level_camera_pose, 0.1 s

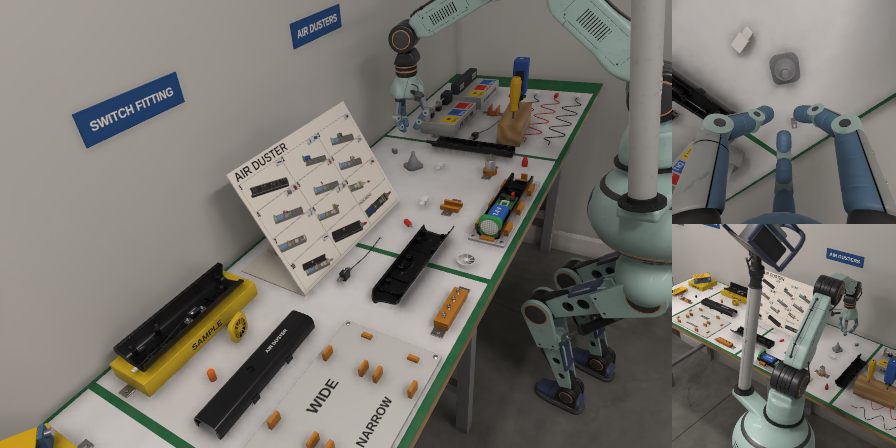R 145 578 1353, 0 100 0, -95 0 30, 26, tips 0 -21 147, 18 10 146, -18 10 146. Base. Camera 1498, -7 55 83, 99 12 0
R536645588500600500405500530026t500500500i500500500m500500500 B500500500

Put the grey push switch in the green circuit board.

R530648601500600501403500523026m499500500
